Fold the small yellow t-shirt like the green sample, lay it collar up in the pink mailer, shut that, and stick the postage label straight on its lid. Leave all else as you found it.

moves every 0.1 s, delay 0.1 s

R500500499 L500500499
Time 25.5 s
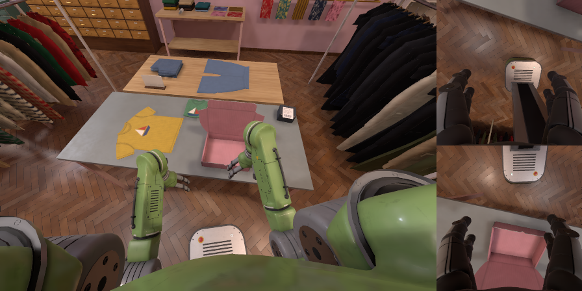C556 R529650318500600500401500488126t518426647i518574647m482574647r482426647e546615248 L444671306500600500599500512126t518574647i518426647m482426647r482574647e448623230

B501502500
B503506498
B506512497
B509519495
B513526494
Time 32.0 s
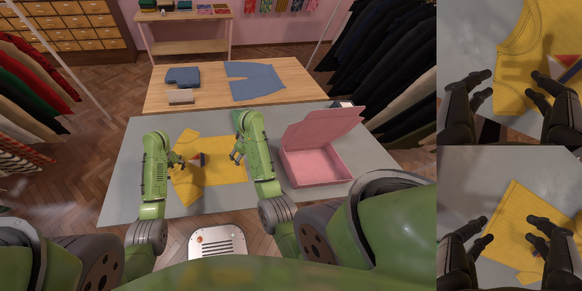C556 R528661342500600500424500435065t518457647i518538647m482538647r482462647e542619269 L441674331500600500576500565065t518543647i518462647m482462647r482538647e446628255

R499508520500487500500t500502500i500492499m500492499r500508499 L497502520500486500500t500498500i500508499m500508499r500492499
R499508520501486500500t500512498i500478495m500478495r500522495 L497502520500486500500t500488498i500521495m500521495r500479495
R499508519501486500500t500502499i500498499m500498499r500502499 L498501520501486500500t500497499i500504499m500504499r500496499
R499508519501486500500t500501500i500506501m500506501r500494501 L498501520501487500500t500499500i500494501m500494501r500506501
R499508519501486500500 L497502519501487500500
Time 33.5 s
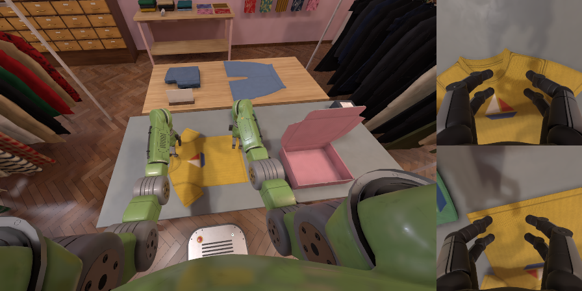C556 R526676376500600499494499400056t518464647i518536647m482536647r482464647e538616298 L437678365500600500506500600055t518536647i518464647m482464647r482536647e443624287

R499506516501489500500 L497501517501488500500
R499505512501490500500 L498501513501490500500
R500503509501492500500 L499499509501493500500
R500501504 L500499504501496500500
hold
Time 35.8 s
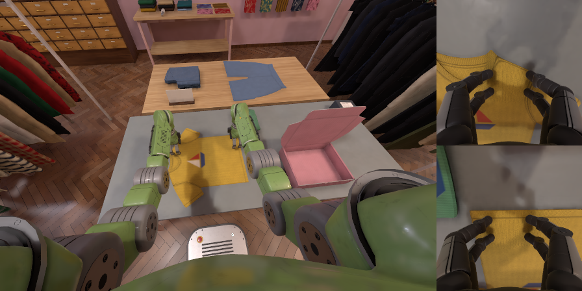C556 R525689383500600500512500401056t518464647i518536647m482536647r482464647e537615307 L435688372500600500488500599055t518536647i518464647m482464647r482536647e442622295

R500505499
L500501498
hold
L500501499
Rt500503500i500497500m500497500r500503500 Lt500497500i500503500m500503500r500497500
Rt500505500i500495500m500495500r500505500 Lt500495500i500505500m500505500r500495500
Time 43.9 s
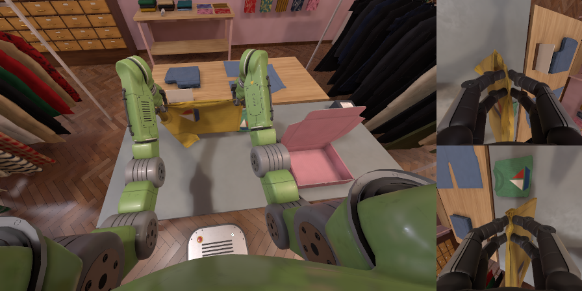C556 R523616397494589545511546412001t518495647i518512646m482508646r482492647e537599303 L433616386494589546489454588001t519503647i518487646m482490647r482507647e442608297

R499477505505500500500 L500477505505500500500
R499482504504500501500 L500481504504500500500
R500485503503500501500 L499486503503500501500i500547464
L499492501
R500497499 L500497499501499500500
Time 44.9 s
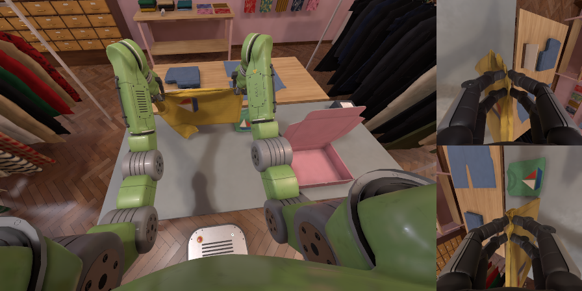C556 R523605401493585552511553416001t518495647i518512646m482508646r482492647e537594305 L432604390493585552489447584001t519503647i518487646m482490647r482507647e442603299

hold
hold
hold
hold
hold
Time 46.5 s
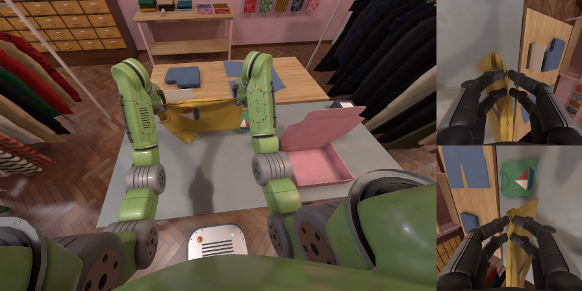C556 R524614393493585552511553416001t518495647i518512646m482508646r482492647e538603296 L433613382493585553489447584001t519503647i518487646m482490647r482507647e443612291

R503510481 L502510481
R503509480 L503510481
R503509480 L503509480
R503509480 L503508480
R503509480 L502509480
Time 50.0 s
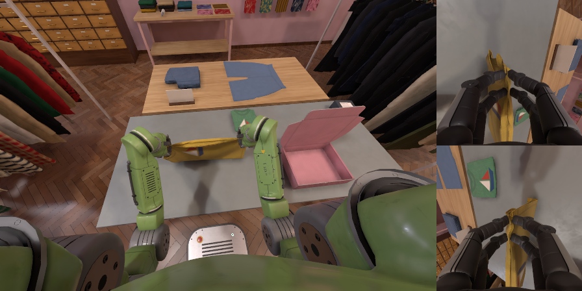C556 R529641356493585552511553416001t518495647i518512646m482508646r482492647e545625257 L438641344493585553489447584001t519503647i518487646m482490647r482507647e447635251

R501509488 L501508489
R502511486 L501511486
R502512485 L502512485
R502513484 L502513484
R502513484 L502514484
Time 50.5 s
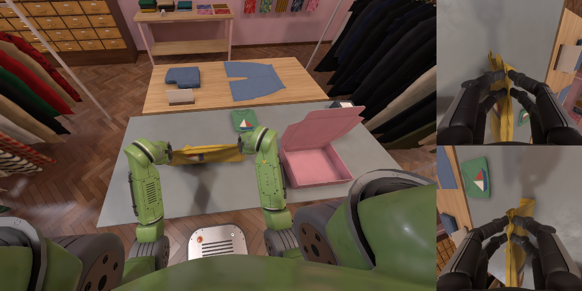C556 R530647349493585552511553416001t518495647i518512646m482508646r482492647e546627249 L439646338493585553489447584001t519503647i518487646m482490647r482507647e447637244

R503514484 L502514484
R503514484 L502513484
R502514484 L502514484
R502514484 L502514484
R502514485e504505482 L502514485
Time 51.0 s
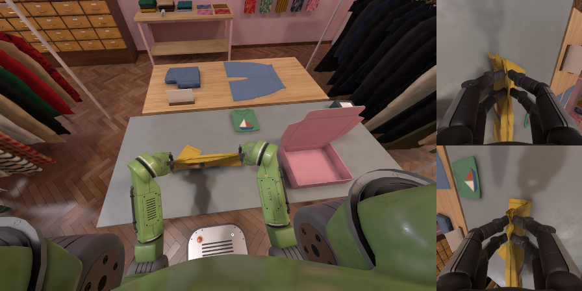C556 R531655341493585552511553416001t518495647i518512646m482508646r482492647e548629239 L439655330493585553489447584001t519503647i518487646m482490647r482507647e448639231

R502514485e504509483 L502514485e502498477
R502514485e505509482 L502514485e502495474
R502514485501500500500 L502514485501500500500
R502515485 L502515485
R502515485501500500500 L502514485
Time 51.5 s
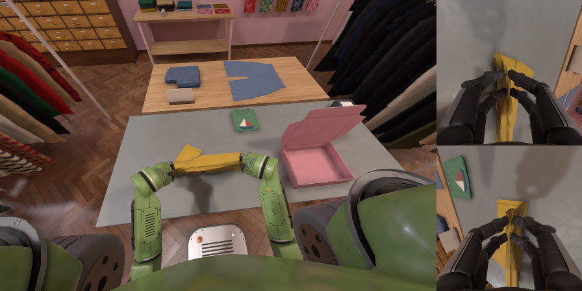C556 R532661333493585553511553416001t518495647i518512646m482508646r482492647e550630229 L441661322493585553489447584001t519503647i518487646m482490647r482507647e449637219

R502515485 L502515485501500500500
R502515485501500500500 L502515485
R502515486 L501516486501500500500
R502515486501500500500 L502516486501500500500
R502515486 L502515486
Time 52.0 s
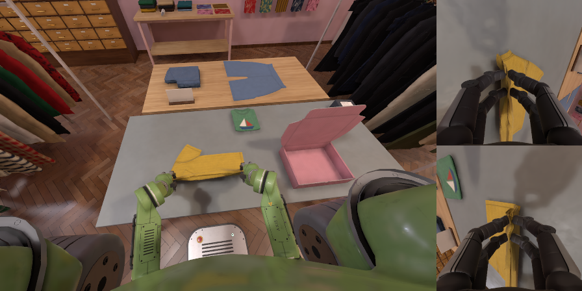C556 R532669325493584554511554417001t518495647i518512646m482508646r482492647e553629218 L441670314493584554489446583001t519503647i518487646m482490647r482507647e449635207

R503515485501500500500 L502515485501500501500
R502515485 L501514485
R502515485501500501500 L502514485502500500500
R502514485502500501500 L502514485
R502514485 L502514484501500500500
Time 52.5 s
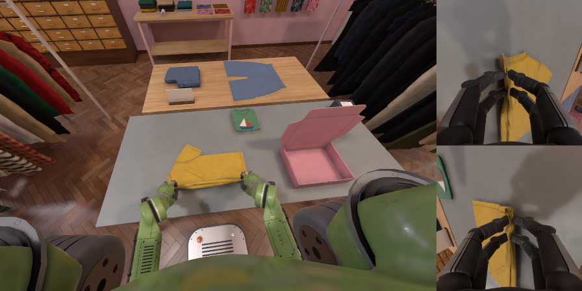C556 R533677318493583555511556418001t518495647i518512646m482508646r482492647e556626209 L442677307493583556490444582001t519503647i518487646m482491647r482507647e448631196

R502514485501500500500 L501514485502500500500
R502512486502500500500 L502513486
R502511487 L502511487501500500500
R502509489501500500500 L501509489501500500500
R501507491 L501507492501500500500
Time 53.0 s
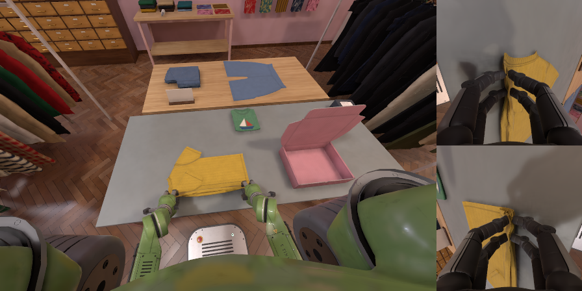C556 R534684310493581558510558419001t518495647i518512646m482508646r482492647e560622201 L443684299493581558490442581001t519503647i518487646m482491646r482507647e446626187

L501504495
R500502499
hold
hold
hold
hold
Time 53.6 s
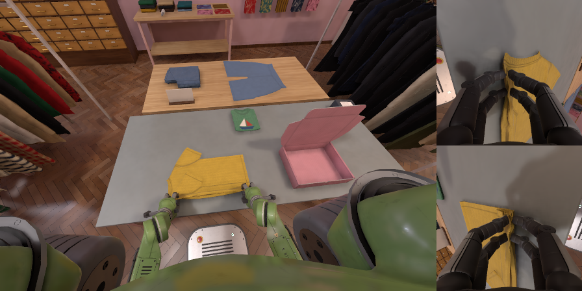C556 R535686308493581558510558419001t518495647i518512646m482508646r482492647e562621199 L444686297493581558490441580001t519503647i518487646m482491646r482507647e445624184

R500500501 L499500502
R500500502
Re501513498 L500501502
Re502512497 L500501501
hold
hold
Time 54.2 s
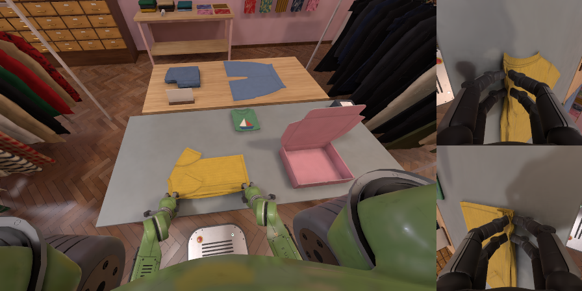C556 R535686308493581558510558419001t518495647i518512646m482508646r482492647e561621200 L444686297493581558490441580001t519503647i518487646m482491646r482507647e446624185

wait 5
Rm500453461 Lr500453459
Rt500527481i500460473m500461472r500539470 L500499500t500473481i500539474m500540471r500461470
R500500500t500503494i500485491m500488491r500513490 Lt500497494i500515492m500514491r500488490
R501499499t500482500i500511500m500514500r500486499e501504499 L500499499499500500500t500520499i500490500m500487499r500515499e500499500
R501499499499500500500t500478500i500518501m500521501r500480500e501505498 Lt500524500i500484501m500480500r500521500
R500499500t500477501i500522503m500524502r500477501e500503501 L500499499t500524501i500479503m500477501r500524501
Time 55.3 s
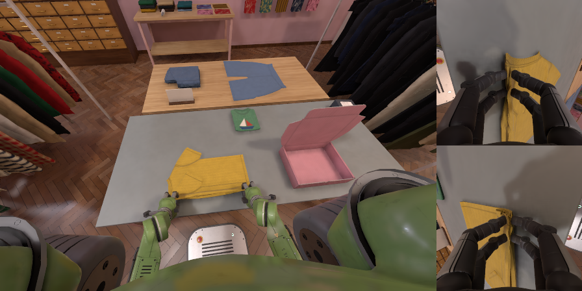C556 R535685308493581558510558419010t518486646i518512644m482512645r482487645e562621199 L444685297493581558490442581011t519514645i518487644m482487645r482512645e446624185

R500499499499500500500t500489500i500513501m500514501r500486500e501502500 L500499499499500500500t500511501i500488502m500487501r500514501
R500499499499500500500t500498500i500504500m500504500r500496500 L500499499t500502500i500496500m500496500r500504500
R500499499r500501500 Lt500497500i500501500m500501500
R500499499499500500500i500499500m500498500 L500499500499500500500
R500499499 L500499499
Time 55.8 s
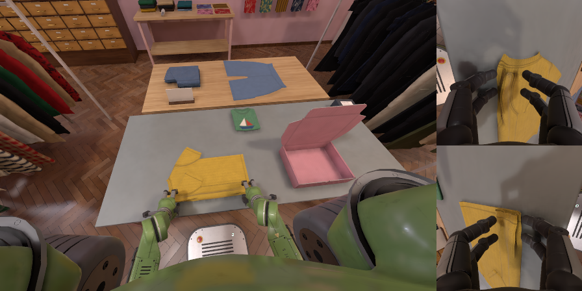C556 R535684307493582557510557418042t518471646i518529646m482529646r482471646e561621199 L444684296493582557490443581041t519529646i518472646m482471646r482529646e445623184

hold
R500499500499500500500 L500499500
Re501508500 L500499500499500500500
R500500500
hold
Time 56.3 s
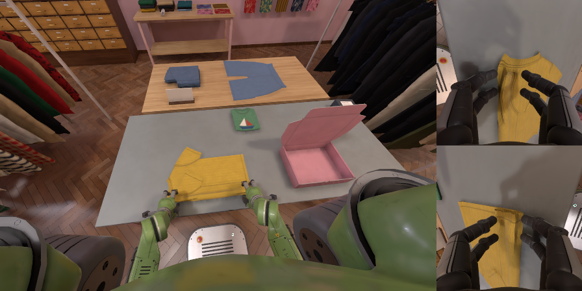C556 R535684306493583555510556418041t518472646i518528646m482528646r482472646e561622199 L444684295493583556490444582040t519528646i518472647m482471646r482529646e445623184

hold
R501498495497500499500 L501498495497500500500
R502496490493500499500e502501501 L501496490494500499500
R502493488491500499500e498505502 L501493488491500499500
R501490490489500499500e495509506 L501490489489500499500
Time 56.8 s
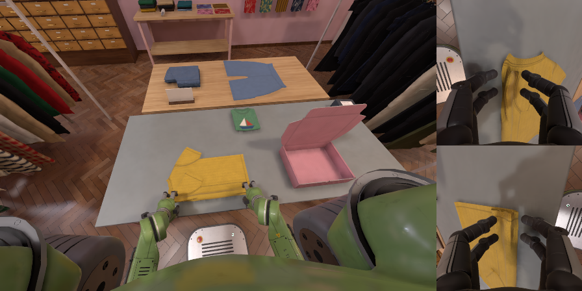C556 R535682303494586550511550414041t518472646i518528646m482528646r482472646e562622199 L444682292494586550489449585040t519528646i518472647m482471646r482529646e445623184

R501487493489500498500e493509511 L501487493489500498500e505508513
R501485497490500498500e492510515 L501485497490500498500e506511517
R500483499490500499500 L500483499490500499500e504513521
R500481500490500499500e490513522 L500481500490500499500e503511524
R500482501492500499500 L500482501492500499500
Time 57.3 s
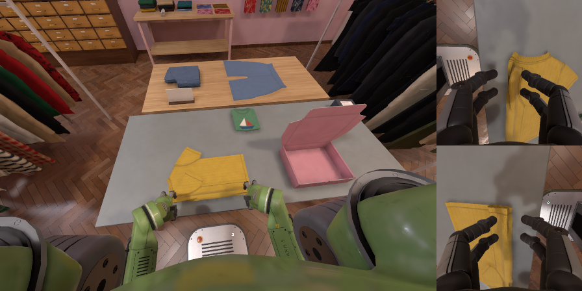C556 R536676300495594535512535407041t518472646i518528646m482528646r482472646e558626204 L445676289496594535488465593040t519528646i518472647m482471646r482529646e448627191

R499485502494500499500 L500485501494500499500
R499491501496500499500 L500491501496500499500
hold
hold
hold
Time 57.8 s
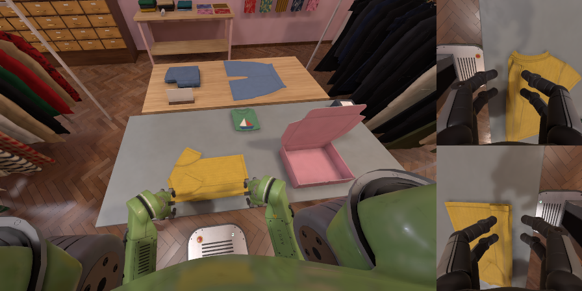C556 R536670300497597526512526404041t518472646i518528646m482528646r482472646e555630212 L445670288497597526488474596040t519528646i518472647m482471646r482529646e449630198

R500500507499500500500t500502500i500498500m500498500r500502500 L501500509499500500500t500498500i500503500m500502500r500498500
R499500514498500500500t500503499i500495499m500495499r500505499 L502500518498500500500t500497499i500505499m500504499r500496499
R497500521497500500500t500515496i500479494m500478494r500521494 L502500526497500500500t500489497i500517495m500516496r500483496
R496501525497500499500t500503500i500497500m500497500r500503500 L502500531497500500500t499500500i500501500m500500501r500499500
R497500528497500499500t500510498i500486496m500486496r500514496 L504500535497500500500t500492498i500511497m500510498r500489497
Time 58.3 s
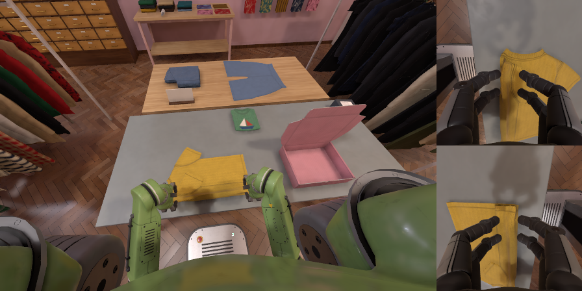C556 R535670305497597523512524404030t518477645i518522645m482522645r482478645e553633219 L445670295497597523488477596030t519524645i518478645m482476645r482524645e448633208

R497499529496500500500t500495502i500508503m500509503r500492503 L504499536497500499500t500504502i500492502m500494502r500506502
R496499528496500500500 L504499537496500499500
R496499528497500499500t500494502 L504499537496500499500i500492502
R496500528497500499500 L504499536497500500500
R496500528496500500500 L504499536497500500500t500501500
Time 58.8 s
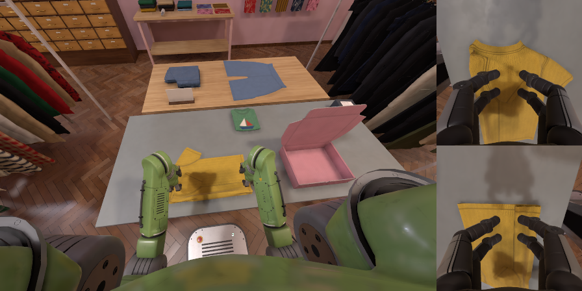C556 R533670320498599516512516402029t518477646i518522646m482522646r482478646e548636239 L448670314498599516488484598032t519524647i518476646m482476646r482523646e447636233

R497499527497500500500 L504500536497500499500
R497500526497500499500 L503500535497500499500
R496502526497500499500 L503502535498500500500
R496504526498500500500 L504504535498500500500
R497506525498500500500 L504506535498500499500
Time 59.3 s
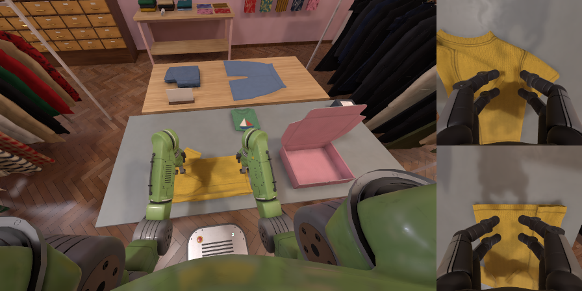C556 R531671336499600508513509401031t518476647i518524646m482524647r482477646e544635258 L450671336499600509488491599034t519525647i518475646m482475646r482524646e448634256

R497507525497500500500 L503507535498500499500
R497509525497500500500 L503509534498500500500
R497510524498500500500 L503510534498500500500
R497510522498500500500 L503511532498500499500
R497510519498500499500 L503510528498500499500
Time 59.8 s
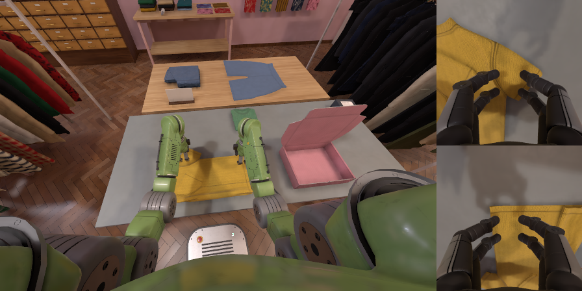C556 R529676350499600502513503401031t518476647i518524646m482524647r482477646e542634273 L452676355499600502488498599034t519525647i518475646m482475646r482524646e449630276

R498508516499500499500 L502508523
R499506512499500500500 L502506517500500500500
R499503506 L501503508500500500500
hold
hold
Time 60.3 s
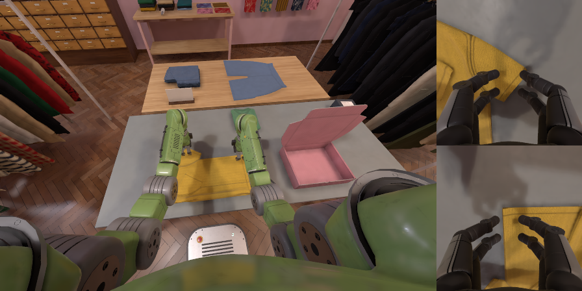C556 R529680356500600499513499401031t518476647i518524646m482524647r482477646e541632282 L453680364500600499488501599034t519525647i518475646m482475646r482524646e450626288

hold
hold
L500500500
R500499499 L500500500
R500499498
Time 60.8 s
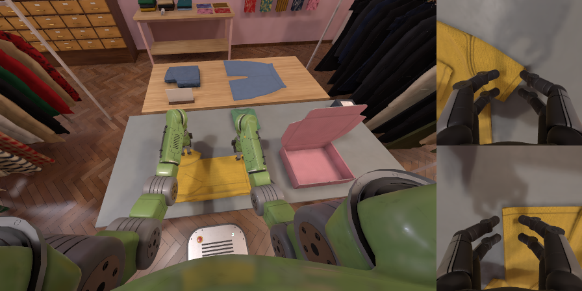C556 R529680357500600500513500401031t518476647i518524646m482524647r482477646e541632282 L453680365500600500488500599034t519525647i518475646m482475646r482524646e450626288

hold
hold
hold
hold
R500502499 L500503499
R500506498 L499507499
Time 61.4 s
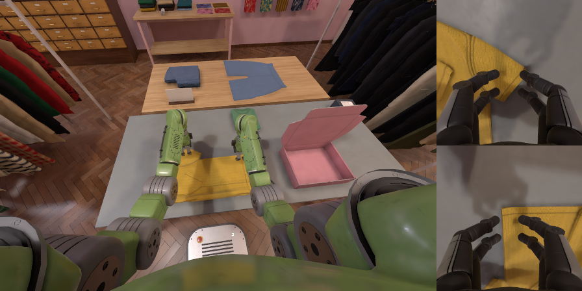C556 R529680356500600500513500401031t518476647i518524646m482524647r482477646e541632282 L453680365500600500488500599034t519525647i518475646m482475646r482524646e450626288

R500509497 L499509498
R500511497 L499510498
R500511497 L500511498
R500511497 L500511498
R500510497 L499510498
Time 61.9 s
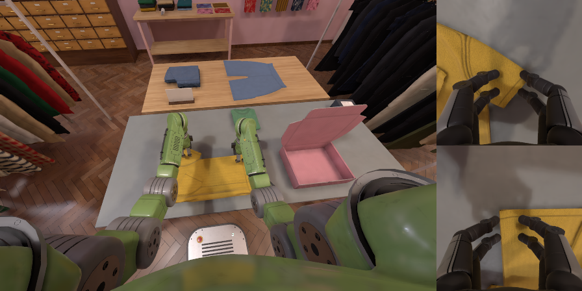C556 R529685356500600500513500401031t518476647i518524646m482524647r482477646e541634280 L453685364500600500488500599034t519525647i518475646m482475646r482524646e450627287

R500508498 L499508498
hold
L500501499
Lr500501500
hold
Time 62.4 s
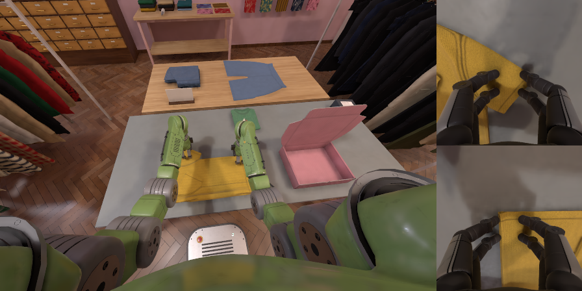C556 R529688355500600500513500401031t518476647i518523646m482523646r482477646e541635280 L453688365500600500488500599034t519525647i518475646m482475646r482524646e449628287

R500501499t500502500i500499500m500499500r500501500 Lt500499500i500501501m500501501r500500501
Rt500505500i500496500m500496500r500504500 Lt500495500i500504500m500504500r500496500
hold
Rt500505500m500496500r500504500 Lt500495500i500505500m500505500r500495500
Rt500505500i500496500m500496500r500504500 Lt500495500i500505500m500505500r500496500
Rt500505500m500496500r500504500 Lt500495500r500496500
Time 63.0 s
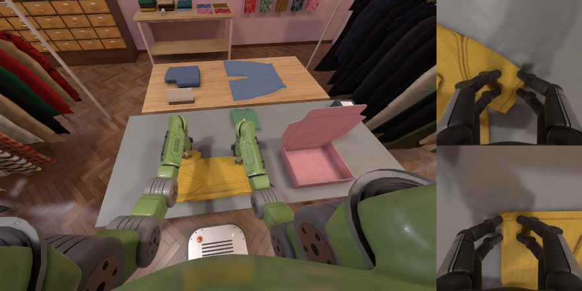C556 R529688355500600500513500401023t518481647i518520646m482520646r482480646e541635280 L453688365500600500488500599026t519520646i518478646m482478646r482521646e449628288

Rt500505500i500496500m500496500r500504500 Lt500495500i500505500m500505500r500496500
Rt500505500m500496500r500505500 Lt500495500i500505500m500505500r500496500
Rt500505500i500497501m500496501 Lt500495500r500496500
Rt500505500i500497501m500496501r500505500 Lt500495500i500505500m500505500r500496500
Rt500505500i500496500m500496500r500505500 Lt500495500i500505500m500505500r500496500
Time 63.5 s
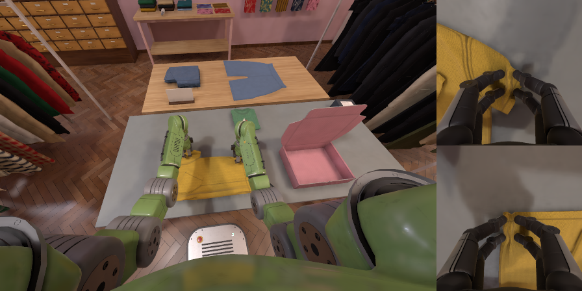C556 R528688355500600500513500401011t518490647i518516646m482515647r482486647e541635280 L453688365500600500488500599011t519512647i518485646m482484646r482515646e449628288

Rt500505500i500495500m500495500r500505500 Lt500495500r500496501
Rt500505500i500495500m500494500r500505500 Lt500495500i500505500m500505500r500496501
Rt500506500i500495500r500506500 Lt500495500i500505500m500505500r500496500
Rt500506500i500495500m500494500r500506500 Lt500495500i500505500m500505500r500495500
Rt500506499i500499500m500494500r500507500 Lt500494500i500506500m500505500r500495500
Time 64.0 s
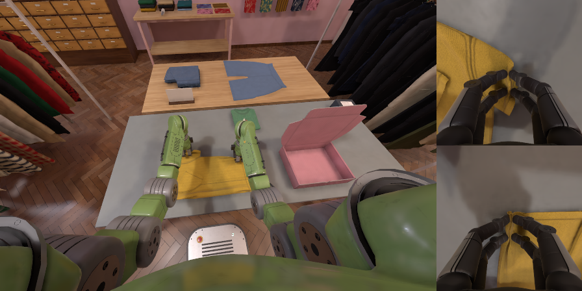C556 R528688355500600500513500401003t518494648i518513647m482511647r482491647e541635280 L453688365500600500488500599001t519506647i518489647m482490647r482510647e449628288

Rt500503498m500493499r500508499 Lt500498499i500502499m500506500r500495500
Rt500508497i500492497m500492497r500508497 Lr500494500
Rt500521488i500471485m500472484r500528483 Lm500508499r500493499
Rt500533477i500455469m500456467r500543465 Lt500493497i500509497m500509496r500491496
Rt500537471i500449459m500450457r500549456 Lt500479489i500529485m500529483r500472483
Lt500468478i500544469m500544465r500457466
